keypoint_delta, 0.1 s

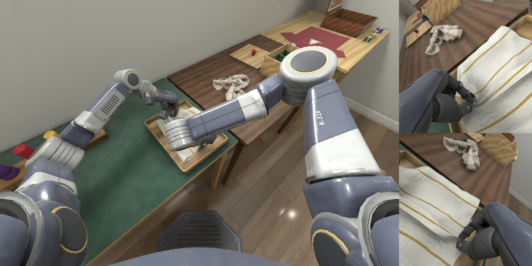R 1 513 317, -8 99 7, 68 0 73, 0, tips 16 37 125, 17 50 125, 7 45 63, -10 43 56, -22 42 51. L -126 514 463, 5 99 -9, -84 0 -54, 0, tips 14 -45 124, 22 -55 126, 6 -45 63, -10 -43 56, -22 -42 51. Base. Head 0 55. Camera 556, 0 82 57, 100 0 0

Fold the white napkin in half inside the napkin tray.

R499497499501501501501501501t502522491i503479490m500500500r500500500l501499501 L500498501500499499500499499t504481492i498518492m500500501r500500500l501501501 B500500500
